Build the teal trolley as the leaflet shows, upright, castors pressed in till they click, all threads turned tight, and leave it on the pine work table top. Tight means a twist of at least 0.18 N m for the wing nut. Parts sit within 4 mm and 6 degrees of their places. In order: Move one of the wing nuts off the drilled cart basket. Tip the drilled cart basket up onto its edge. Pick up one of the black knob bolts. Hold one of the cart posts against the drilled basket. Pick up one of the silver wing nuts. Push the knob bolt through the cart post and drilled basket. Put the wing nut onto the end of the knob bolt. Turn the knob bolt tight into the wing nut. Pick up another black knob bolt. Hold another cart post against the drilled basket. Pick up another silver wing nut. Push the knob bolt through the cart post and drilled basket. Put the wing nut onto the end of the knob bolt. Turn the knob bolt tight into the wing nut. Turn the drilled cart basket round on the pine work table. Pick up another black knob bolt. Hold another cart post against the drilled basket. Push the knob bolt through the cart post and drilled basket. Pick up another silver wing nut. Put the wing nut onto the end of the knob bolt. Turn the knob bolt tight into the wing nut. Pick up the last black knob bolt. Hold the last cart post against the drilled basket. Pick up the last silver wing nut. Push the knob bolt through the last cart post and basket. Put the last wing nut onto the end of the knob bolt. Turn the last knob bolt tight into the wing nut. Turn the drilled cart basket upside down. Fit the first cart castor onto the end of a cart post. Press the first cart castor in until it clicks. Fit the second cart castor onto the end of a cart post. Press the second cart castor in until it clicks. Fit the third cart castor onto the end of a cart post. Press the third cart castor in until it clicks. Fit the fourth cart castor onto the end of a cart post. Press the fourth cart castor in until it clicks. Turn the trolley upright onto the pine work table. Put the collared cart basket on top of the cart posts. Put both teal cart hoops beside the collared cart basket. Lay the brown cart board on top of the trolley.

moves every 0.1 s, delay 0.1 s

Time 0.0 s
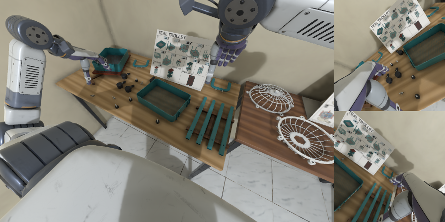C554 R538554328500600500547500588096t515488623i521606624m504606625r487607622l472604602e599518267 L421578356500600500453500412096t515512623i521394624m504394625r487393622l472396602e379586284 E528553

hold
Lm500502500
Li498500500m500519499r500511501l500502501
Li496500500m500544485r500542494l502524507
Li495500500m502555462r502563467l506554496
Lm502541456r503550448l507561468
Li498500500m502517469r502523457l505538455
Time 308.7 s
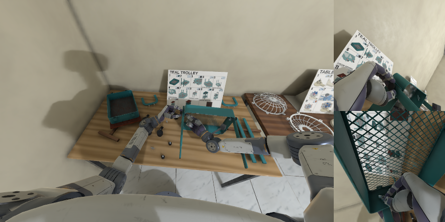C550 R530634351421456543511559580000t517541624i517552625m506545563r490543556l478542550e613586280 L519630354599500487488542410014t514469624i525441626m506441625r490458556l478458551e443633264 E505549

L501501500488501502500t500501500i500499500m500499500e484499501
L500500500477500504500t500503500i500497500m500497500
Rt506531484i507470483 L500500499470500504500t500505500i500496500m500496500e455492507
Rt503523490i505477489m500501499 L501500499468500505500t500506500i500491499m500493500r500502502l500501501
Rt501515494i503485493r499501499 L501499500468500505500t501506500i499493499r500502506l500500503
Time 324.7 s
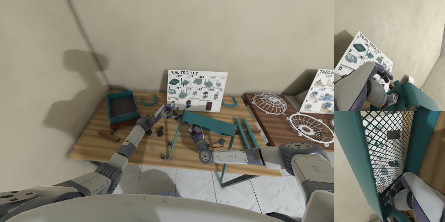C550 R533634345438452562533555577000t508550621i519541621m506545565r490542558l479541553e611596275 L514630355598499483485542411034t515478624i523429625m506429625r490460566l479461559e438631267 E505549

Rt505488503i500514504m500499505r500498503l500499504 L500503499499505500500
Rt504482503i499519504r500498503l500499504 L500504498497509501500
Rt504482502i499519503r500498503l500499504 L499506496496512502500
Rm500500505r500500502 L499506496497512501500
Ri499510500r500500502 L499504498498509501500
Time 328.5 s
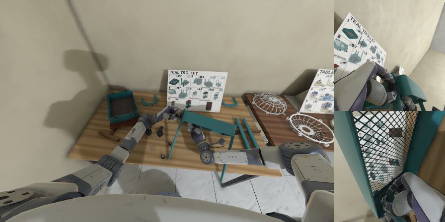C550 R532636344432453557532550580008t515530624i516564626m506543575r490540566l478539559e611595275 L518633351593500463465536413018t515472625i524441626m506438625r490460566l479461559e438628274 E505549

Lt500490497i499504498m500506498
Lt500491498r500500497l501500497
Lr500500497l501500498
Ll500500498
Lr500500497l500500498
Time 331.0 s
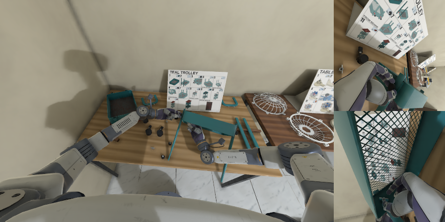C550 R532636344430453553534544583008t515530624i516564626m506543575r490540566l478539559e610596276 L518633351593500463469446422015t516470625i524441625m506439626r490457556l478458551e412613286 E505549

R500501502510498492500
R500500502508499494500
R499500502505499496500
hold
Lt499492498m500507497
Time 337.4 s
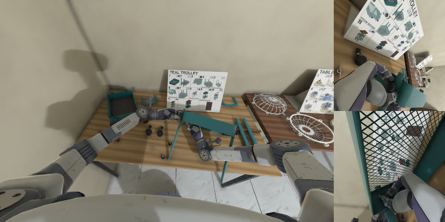C550 R528636346422455544536526590000t515538624i516552626m506544565r490542557l478541552e606598278 L518633350593499464469445423027t515474624i524433625m507432626r490459561l478460556e411612287 E505549

L499500501453500519500
L500500500453501519500r500500502
L501499501452501519500l500500501
L501499500454501518500
L502498499461501515500
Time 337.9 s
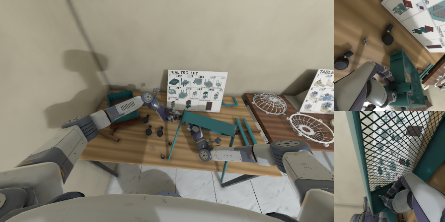C550 R528636346422455544536526590000t515538624i516552626m506544565r490542557l478541552e606598278 L518634351594500465498400496027t515474624i524433625m507432626r490460566l479461559e418594305 E505549

L502498499471501511500e534488515
L502498499484501506500
hold
hold
hold
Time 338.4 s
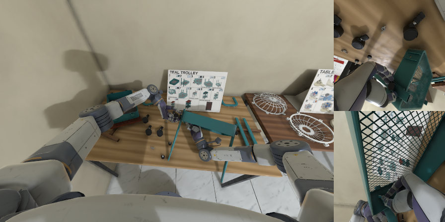C550 R528636346422455544536526590000t515538624i516552626m506544565r490542557l478541552e606598278 L518633351593501464515409539027t515474624i524433625m507432626r490460566l479461560e431589311 E505549

Lt500499500i500501500m500502500
Lt500495500i500504500m500506500
L500501500i500504500
Lt500495500i500505500m500506500
Lt500496500i500505500m500506500
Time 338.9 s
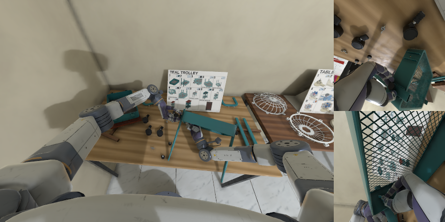C550 R528636346422455544536526590000t515538624i516552626m506544565r490542557l478541552e606598278 L518633351593500464515409539019t515470624i524436625m507437626r490460566l479461560e431589311 E505549

Lt500501500i500505500m499501499
Lt500498499i500501500m499502499
Lt501492498i499501499m499504498r500500499l500500499
Lt501487497i499503499m500506498r500500497l501500497
Lt501490498i499503499m500505499
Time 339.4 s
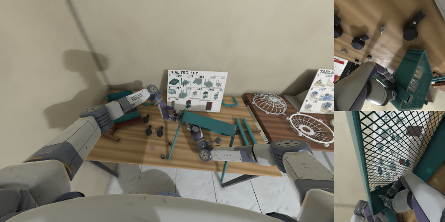C550 R528636346422455544536526590000t515538624i516552626m506544565r490542557l478541552e606598278 L518633351593500464515409539016t515469624i524439625m506439626r490460566l479461559e431589311 E505549

Li499504499m500505498r500500497l501499497
Lr500500497l501500497
Lr500500497
L500500500507500497500r500500497l500500498
L500500500519500492500t500491497r500500497l500500498
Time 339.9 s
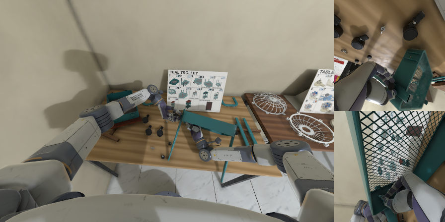C550 R528636346422455544536526590000t515538624i516552626m506544565r490542557l478541552e606598278 L518633351593500464515408537015t515469625i523439626m506440626r491460561l480461555e431589311 E505549

L499500500531500487500l500499498
L499500500540500484500t500490497r500499498
L499500500545499482500t499489497i500505498m500505498l500499499e463518475
L500500500547499481500r499499499l500499499
L499499500547499481500r499499499
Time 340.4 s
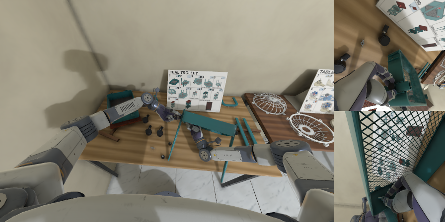C550 R528636346422455544536526590000t514539624i516553626m506544565r490542557l478541552e606598278 L518633351593499463488405471014t516469624i524439625m506440625r491459558l479460552e415596302 E505549

L499500500546499482500t499489497l500499499
L500500500544499482500r500499499
L500500500541499483500
L500501500540499484500
L500500501540499484500m500506498r500498499
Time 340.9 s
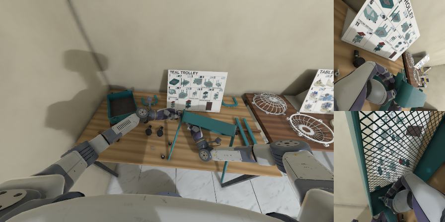C550 R528636346422455544536526590000t514539624i516553626m506544565r490542557l478541552e606598278 L518633350593499463465464413014t515468624i524439625m506440625r490458556l478459551e413615284 E505549

L499501501540499484500
L499501500536499485500
Rt503506498r500500501 L500500500531499487500
L500500500521499492500
L500500500509500497500
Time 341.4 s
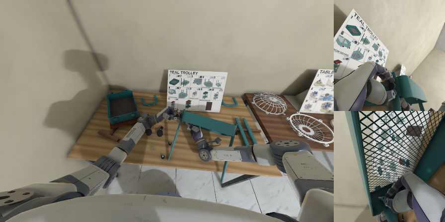C550 R528636346422455544536526590000t514539624i516553626m506544565r490542558l478541552e606598278 L518633350593499464466532412014t515468624i524439625m506440626r490457556l478459551e435628273 E505549

hold
hold
Lt499490498
L499500500498500501500t500495499i499502500m500502499
L499500500488500505500t500501500i500499500m500499500
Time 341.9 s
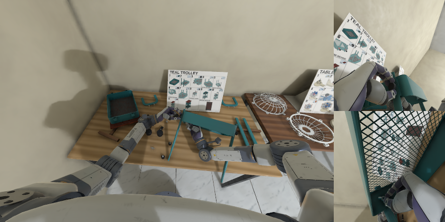C550 R528636346422455544536526590000t514539624i516553626m506544565r490542558l478541552e606598278 L518633350593500463466536413015t515469624i524439625m506440626r490457556l478459551e438628274 E505549

L500500500477500509500t500502500i500497500m500497500
L500499500468500512500t500504500i500495500m500496500
L500499500463500515500t500504500m500496500e453481515
L500499500462500515500i500498500m500497500
L500500500462500515500t500501500m500496500r500501501l500500501
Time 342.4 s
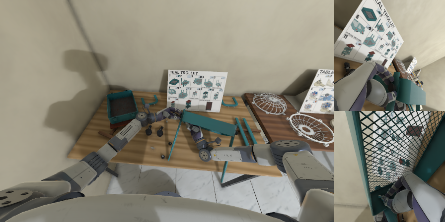C550 R528636346422455544536526590000t516539624i516553626m506544565r490542558l478541552e606598278 L518633350593499463464474410025t515474625i524434625m506434626r490457556l478459551e418621279 E505549

L500501500461500515500i500499500m500498500r500502504l500501503
L499500501458500517500m500499499r500501503
L499500501456500518500r500502506l501502506e494459538
L499500501454500519500r500501504l500500504
L500500501453500519500r500500504l500500503
